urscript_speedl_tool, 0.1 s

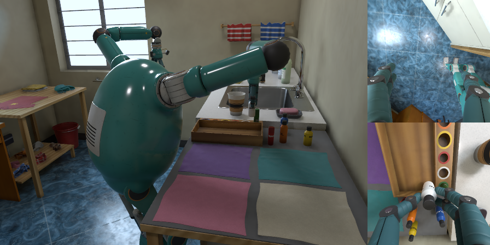R 294 377 1236, 0 100 0, 25 0 97, 21, tips 0 -21 145, 12 19 146, -12 15 147. L -164 318 1719, 0 100 0, 54 0 -84, 126, tips 0 75 145, 12 -74 147, -12 -74 147. Base. Camera 524, -1 35 94, 100 4 0

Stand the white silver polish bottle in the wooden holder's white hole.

speedl(in_tool([0.073, 0.069, 0.033, 0.00, 0.00, 0.00]), a=5) # right
rq_move(243) # right
set_thumb([0.000, 0.000, 0.000]) # right
set_index([0.000, 0.000, 0.000]) # right
set_middle([0.000, 0.000, 0.000]) # right
speedl(in_tool([0.000, 0.000, 0.000, 0.00, 0.00, 0.00]), a=5) # left
rq_move(0) # left
set_thumb([0.000, 0.000, 0.000]) # left
set_index([0.000, 0.000, 0.000]) # left
set_middle([0.000, 0.000, 0.000]) # left
set_base([0.000, 0.000, 0.00])
